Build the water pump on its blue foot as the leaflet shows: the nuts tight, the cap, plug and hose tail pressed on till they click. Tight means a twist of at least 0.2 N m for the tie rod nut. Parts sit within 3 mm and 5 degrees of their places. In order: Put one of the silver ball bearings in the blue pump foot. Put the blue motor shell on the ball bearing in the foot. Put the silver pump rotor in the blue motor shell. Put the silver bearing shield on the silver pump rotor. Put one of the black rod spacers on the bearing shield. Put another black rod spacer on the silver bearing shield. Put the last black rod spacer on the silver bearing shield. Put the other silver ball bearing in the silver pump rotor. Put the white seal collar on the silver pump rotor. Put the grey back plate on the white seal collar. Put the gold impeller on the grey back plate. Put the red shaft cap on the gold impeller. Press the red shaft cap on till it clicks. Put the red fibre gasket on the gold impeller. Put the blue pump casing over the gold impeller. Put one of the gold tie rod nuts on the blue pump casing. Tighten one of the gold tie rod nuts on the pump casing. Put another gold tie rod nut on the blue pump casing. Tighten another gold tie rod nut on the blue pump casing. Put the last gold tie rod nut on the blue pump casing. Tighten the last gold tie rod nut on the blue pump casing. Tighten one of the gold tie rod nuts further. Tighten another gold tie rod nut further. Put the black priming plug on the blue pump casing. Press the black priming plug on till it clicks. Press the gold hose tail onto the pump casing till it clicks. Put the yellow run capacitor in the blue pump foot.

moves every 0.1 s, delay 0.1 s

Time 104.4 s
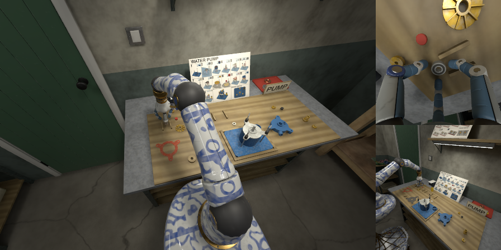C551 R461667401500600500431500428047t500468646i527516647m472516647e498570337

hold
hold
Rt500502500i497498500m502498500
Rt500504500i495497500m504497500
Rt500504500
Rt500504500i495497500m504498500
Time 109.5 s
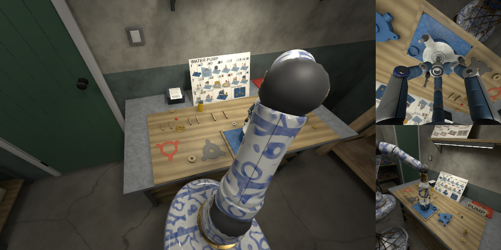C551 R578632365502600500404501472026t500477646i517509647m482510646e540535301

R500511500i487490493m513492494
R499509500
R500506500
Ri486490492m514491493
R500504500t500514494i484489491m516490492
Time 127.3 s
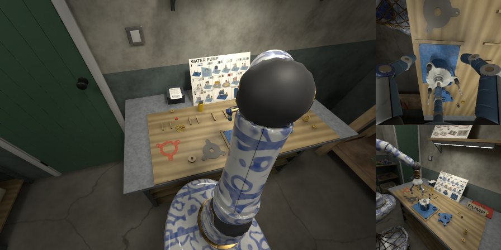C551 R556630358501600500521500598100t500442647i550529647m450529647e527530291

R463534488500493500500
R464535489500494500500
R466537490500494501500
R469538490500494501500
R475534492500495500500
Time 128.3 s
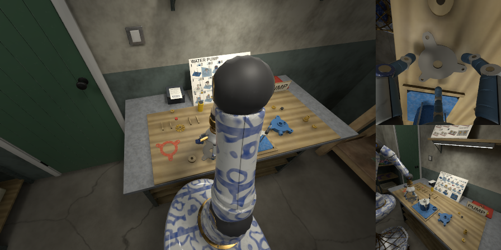C551 R528662348501600500504500600101t500441647i551530647m449529647e519534300

hold
hold
R501507500
R502514499500500501500
R502514499
R502510500
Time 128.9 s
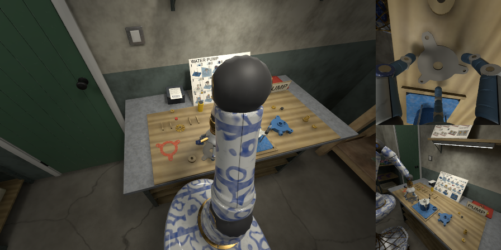C551 R528665348500600500504500600101t500441647i551530647m449529647e519535303

R501505500
hold
hold
Rt500506500i496498500m504498500
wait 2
Ri496498500m504497500
Ri496498500m505497500
Ri496498500
Rt500498500i496497500m505497500
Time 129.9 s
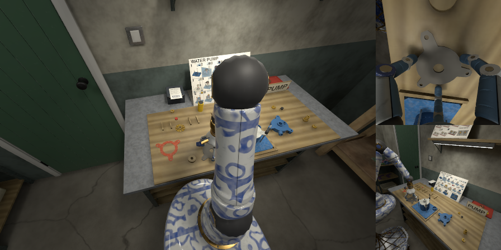C551 R529667348500600500504500600093t500445647i548527647m453527646e519536305

Ri499500500m505497500
hold
Rm505498500
Rm505498500
hold
R500501499t500506500i492496500m507496500
Rt500507500i491495500m508496500
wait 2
R500500500t500506499i491495499m508495499
R500497500
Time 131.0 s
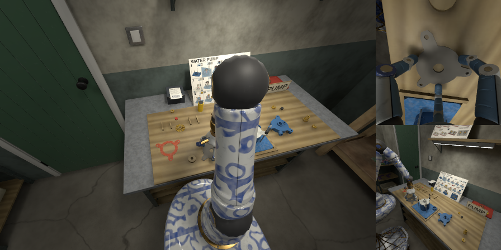C551 R529667348500600500504500600086t500447647i545526647m459524646e519536305

R500491499t500507499m508495499
R500482499t500505500i492496499m508496499
R501469500t500508500i491495499m509495499
R501458501t500509500i491495499m509495499
R503462500500500500500t500503500i499499501m501500501
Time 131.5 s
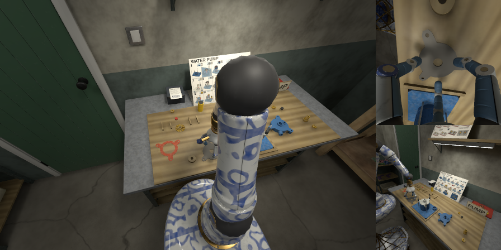C551 R529659348500600500504500600064t500455646i535520645m469518645e520533297

R502480500t500504501i498499502m502499502
Rt500504501i498499502m502499502
hold
Rt500505500i495497500m505497500
Rt500506500i495497500m505497500
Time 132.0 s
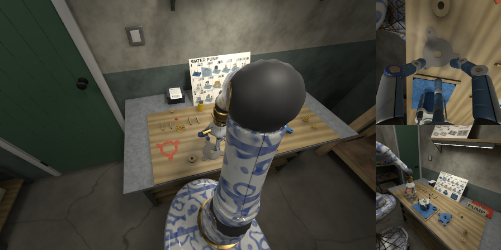C551 R529649348500600500504500600051t500464647i530517647m474515647e522530289

Rt500506500i495497500m505497500
Rt500506500i495497500m505497500
Rt500506500i495497500m505497500
Rt500506500i495497500m505497500
Rt500506500i495497500m505497500
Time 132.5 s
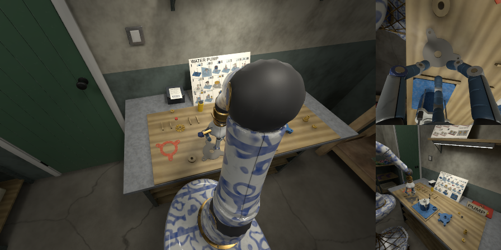C551 R529649348500600500504500600035t500472647i523513647m481511647e522530289

Rt500506500i495497500m505497500
Rt500506500i495497500m505497500
Rt500506500i495497500m505497500
Rt500506500i495497500m505497500
Rt500506499i495497499m506497499
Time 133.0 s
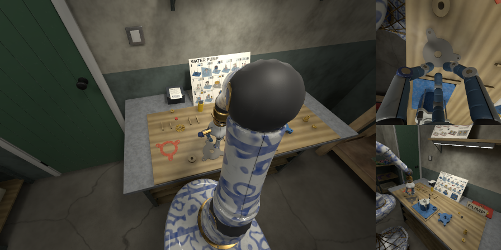C551 R529649348500600500504500600018t500482647i516509647m488507647e522530290

Rt500506499i495497499m506497499
Rt500505500i495497500m505497500
Rt500504500i496497500m504497500
Rt500504500i496497500
R500505499t500495500i504502499m492504499
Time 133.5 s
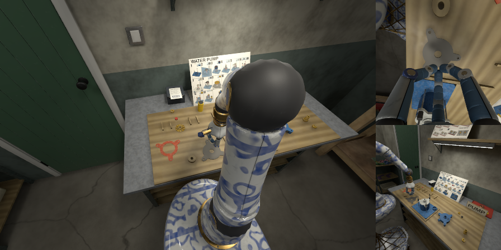C551 R529649348500600500504500600002t500490647i509505647m495503647e522530290

R499515498t500489500i509506499m487507499
R498524498500499500500t500484500i514509500m483510500
R498529499t500482500i516510500m482511500
R499524498500499499500t500482500i517510500m483510500
R499512499t500482500i517510500m483510500
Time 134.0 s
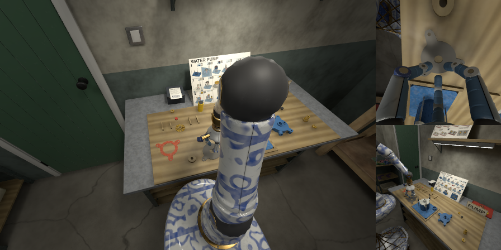C551 R529658348500600500503500600032t500475647i520512647m479512647e520532297

Rt500482500i517510500m483510500
Rt500482500i517510500m483510500
Rt500483500i516509500m484509500
hold
hold
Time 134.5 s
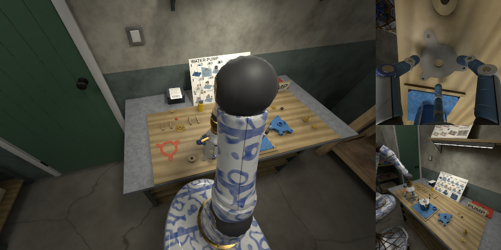C551 R529661347501600500503500600089t500447647i545526647m455526647e520533299

R501501500
R501507500500500501500
R500514500
R500514500
R500510500
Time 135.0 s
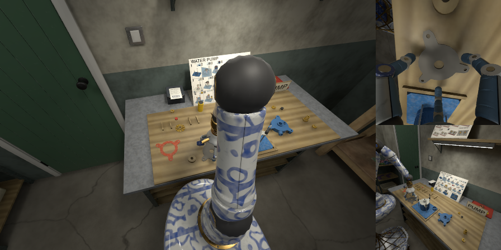C551 R529664347500600500503500600101t500441647i551529647m449529647e520535302

hold
R500501500
hold
hold
Rt500506500i496497500m504498500
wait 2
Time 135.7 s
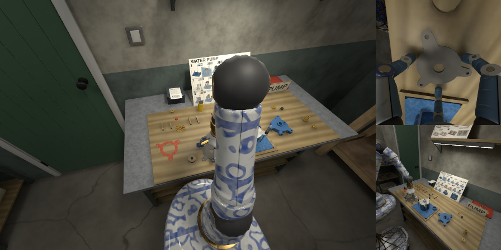C551 R529667347500600500503500600098t500443647i549528647m450529647e519536304

Ri496498500m504498500
Ri500501500m504498500
Rm504498500
Rt500503500m504497500
Rt500498500m504497500
Rm504497500
Rm505498500
Rm505498500
Ri500499500
Rt500501500m501500500
Rt500507500i492495500m508496500
hold
Ri492495500
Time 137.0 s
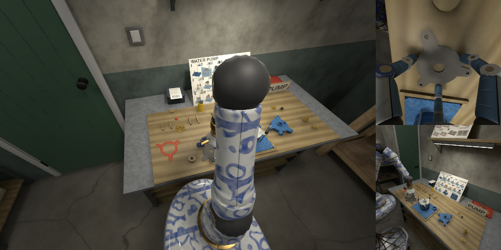C551 R529667348500600500503500600090t500445647i548527647m458524646e519536304

R500500499t500506500i492495500m508495499
R499497500t500507500m508495499
R499491500t500507499i493496499m508495499
R500482500t500506499i492496499m508496499
R501471499t500509499i490495499m510495499
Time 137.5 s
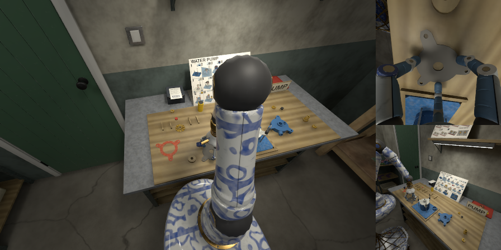C551 R528665347500600500503500600072t500453647i540523646m465520646e520535302

R500460499t500510499i490494499m510494498
R501462500t500503501i498499501m501499501
R501480501t500504501i497498501m502499502
R501496501t500503501i497499501m501500502
Rt500505500i496498500m503498500
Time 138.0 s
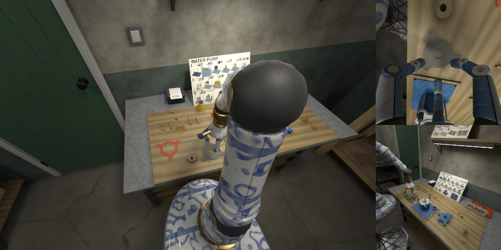C551 R529649348500600501503499600054t500462647i531518646m473515646e523530289

Rt500505500i496498500m505497500
Rt500505500i496498500
Rt500505500i496498500m504498500
Rt500505500i496498500m505497500
Rt500505500i496497500
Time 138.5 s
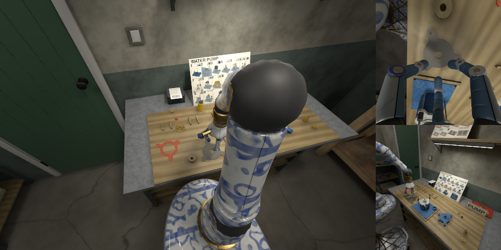C551 R529649347500600500503500600040t500470647i525515646m479512647e523530289

Rt500505500i496497500m504498500
Rt500505500i496497500m505497500
Rt500505500i496498500
Rt500505500i496498500m505497500
Rt500505500i496498500m505497500
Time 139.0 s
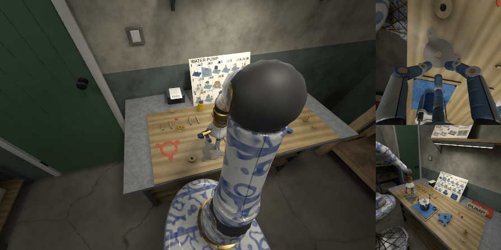C551 R529649347500600500503500600026t500477647i520511646m485509647e523530289

Rt500505500i496498500m505497500
Rt500505500i496498500m505497500
Rt500505500i496498500m505497500
Rt500505500i496497500m505497500
Rt500505500i496497500m505497500
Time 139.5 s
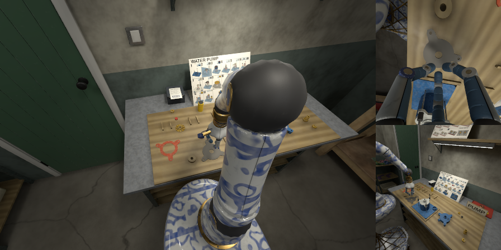C551 R529649347500600500503500600012t500485647i515509647m491505647e523530289

Rt500505500i496497500
Rt500501500i498499500m498501500
R498507500t500493500i504503500m490506499
R496518500t500487500i510506500m485508499
R495526500t500483500i514508500m482510500
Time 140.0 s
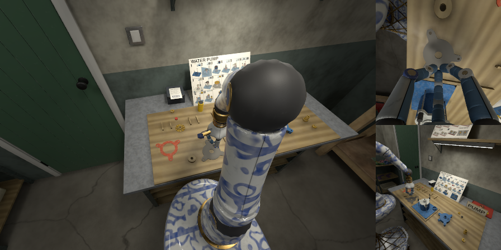C551 R529650348500600500503500600006t500488647i511506647m493504647e522530290

R496528500t500482500i516509500m482510500
R498520500t500482500i517510500m482510500
R499508500t500482500i517510500m483510500
Rt500482500i517510500m483510500
R500500500500499500500t500482500i516510500m483510500
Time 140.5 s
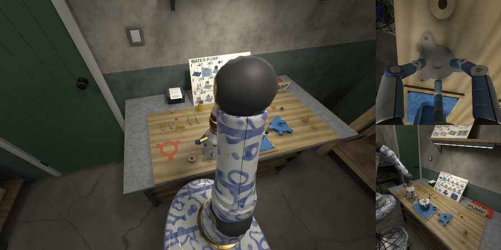C551 R527661347500600500503500600060t500461647i533519647m468519647e519533299

R500500500t500485500i514508500m486508500
hold
Rt500496499
hold
R502504500
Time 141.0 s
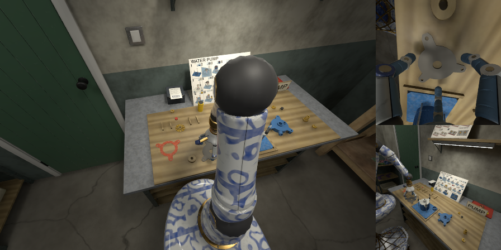C551 R527661347500600500502500600101t500441647i551529647m449529647e519533299

R504509499
R504512499501499499500
R502513499
R501509499500500500500
R501504500
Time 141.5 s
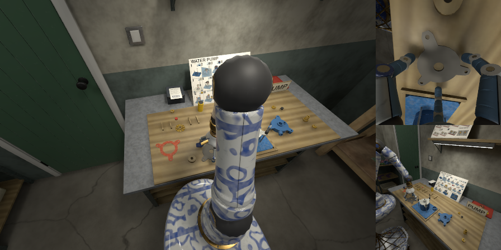C551 R528666347501600501501499600102t500441646i551530647m449529647e519535303

hold
Ri499500500
Rt500504500m501500500
Rt500507500i496498500m504498500
Rt500505500
Ri496498500m504498500
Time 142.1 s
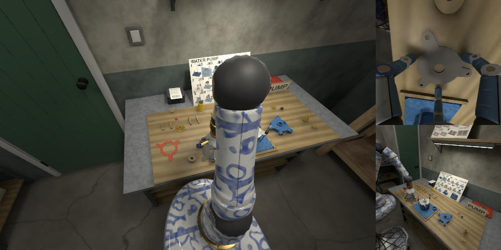C551 R528667347500600501501499600100t500444646i551529647m450529647e519535304

Ri495498500m504498500
Ri495498500m504498500
Rt500502500i495498500m504498500
Rt500503500i500500501m504498500
Rt500499500m504498500
Rm504497500
Rm504497500
Rt500501500i499500500m501499500
Rt500507500i492496499m508496499
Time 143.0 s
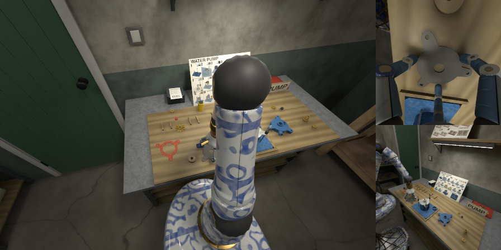C551 R528667347500600501501499600090t500446646i548527647m457524647e519535304

hold
Rt500507500i492495499m508495499
Rt500507500i492495500m508495499
Rt500507500i492495500m507496500
R499500500t500508499i493496500m508495499
R499497500t500508499i491495500m509495499
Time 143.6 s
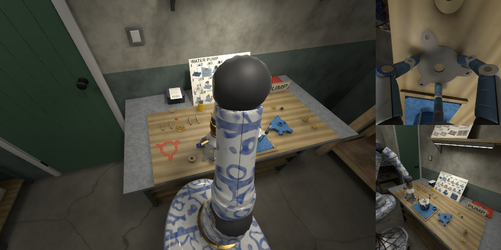C551 R528667347500600501501499600080t500451647i543525646m461522646e519535304

R500489500t500507499i490495499m511494498
R500480500t500506500i489495499m511494498
R500467500t500507499i488494498m512493497
R500456500t500509499i487493498m513493497
R505450500i486493498m515492497
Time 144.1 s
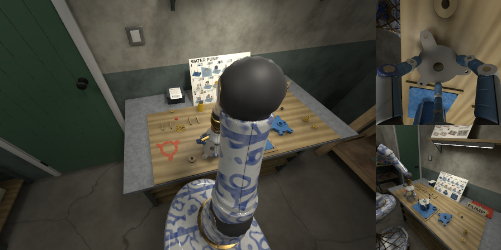C551 R528656347500600500501500600076t500454646i543524647m462521646e521532296

R511450502500501500500t500511498i484492497m516492496
R519453505t500512498i483491497m517491496
R527457507500501500500t500513498i482491497m518490496
R534462508t500514498i480490496m519489495
R538467509499501500500t500515497i479489496m520489494
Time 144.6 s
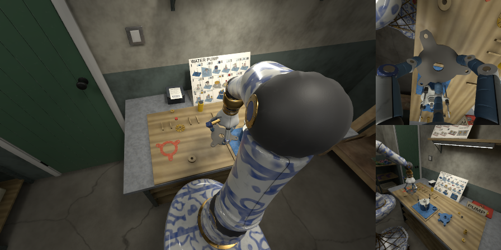C551 R538631349500600501503499600076t500454646i543523647m463521647e527528279

R542472510t500516497i478489495m521488493
R545477511500501499500i477488495m522487493
R547482511t500517496i475487494m523486492
R549486511500501499500t500518496i474487494m524486492
R549494512t500519496i473486493m525485491
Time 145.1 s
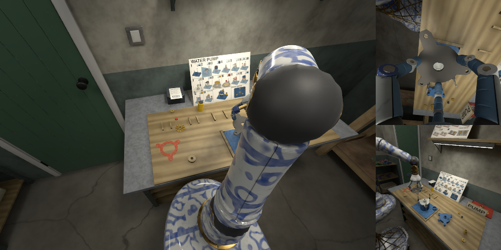C551 R562618355500600500504500600076t500454646i543523647m463522647e528529284

R549502512t500520495i472485492m526485490
R539512510t500521495i471485492m528484490
R525521506500501499500t500522495i470484491m529483489
R511517502t500523494i468483490
R503507501501501499500m530482488
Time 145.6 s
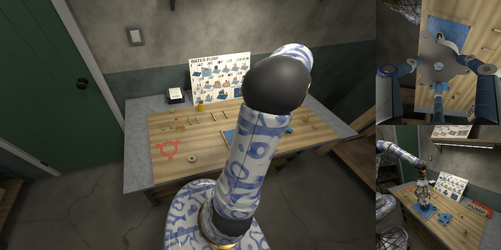C551 R581623360500600500505500600076t500454646i543523647m463522647e532534300

hold
hold
R498501505500501500500
R496502510501502501500
R496502513501502501500
